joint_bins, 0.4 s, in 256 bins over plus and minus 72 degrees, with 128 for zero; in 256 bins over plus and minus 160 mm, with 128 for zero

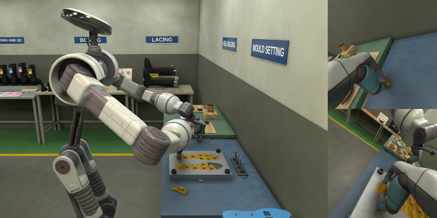R joints 73 37 -89 110 72 -46 -20, 502 63 854, 1 2 -100, 1 100 2, 20, tips 25 30 134, 25 84 135, 9 56 78. L joints 50 56 -57 106 23 -84 92, 655 381 847, 0 0 -100, -71 -70 0, 0, tips 21 -43 153, 25 -70 155, 9 -55 80. Torso joints 539. Base. Camera 439 -1426 1547, -2 97 -26, 100 1 -1

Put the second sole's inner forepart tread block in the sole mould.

130 130 129 130 132 126 125 60 127 125 128 127 134 128 128 128 136 132 127 127 132 129 123 125 0 128 128 128 128 128 128 128 127 127 129 128 128 128
